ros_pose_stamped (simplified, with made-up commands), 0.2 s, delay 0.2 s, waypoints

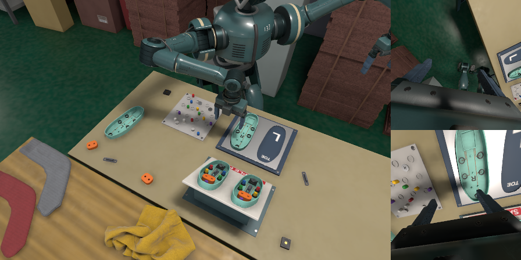R 414 -212 95, 0 0 -100, 74 68 0, 95. L 471 342 271, -1 -1 -100, 0 -100 1, 110. Base. Camera 1048 -539 897, -61 18 -77, 29 96 -1
right_pose: {position: {x: 0.4139, y: -0.2120, z: 0.0952}, orientation: {x: -0.403, y: -0.915, z: -0.002, w: 0.001}}
right_gripper: {position: 0.0947}
left_pose: {position: {x: 0.4712, y: 0.3422, z: 0.2708}, orientation: {x: 1.000, y: 0.000, z: -0.003, w: 0.003}}
left_gripper: {position: 0.1100}
base: {forward: 0.0000, left: 0.0000, turn_left: 0.000}

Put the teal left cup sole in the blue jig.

right_pose: {position: {x: 0.3450, y: -0.3662, z: 0.0976}, orientation: {x: -0.398, y: -0.917, z: 0.003, w: 0.003}}
left_pose: {position: {x: 0.4713, y: 0.3424, z: 0.2704}, orientation: {x: 1.000, y: 0.000, z: 0.000, w: 0.000}}
base: {forward: -0.0001, left: 0.0001, turn_left: 0.000}
